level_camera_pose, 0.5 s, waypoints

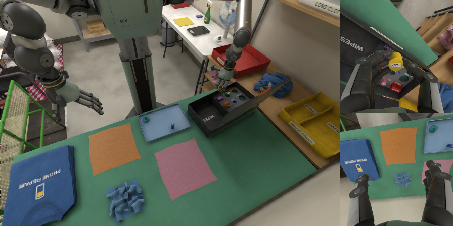R -339 464 342, 0 100 0, 93 0 36, 126, tips 0 -75 145, 23 74 147, 0 74 147, -23 74 147. L 331 680 714, 3 100 4, 47 -5 88, 31, tips 0 24 145, 23 -17 146, 0 -24 147, -23 -19 146. Base. Camera 820, 0 81 59, 100 0 0
R415616336500600500593500536126t500500500i500500500m500500500r500500500 L583670429503600504547495588031t500500500i500500500m500500500r500500500 B500500500

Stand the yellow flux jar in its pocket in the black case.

R415616335500600500593500535126 L609671437502600504521496598015t500495499m500507498r500501500
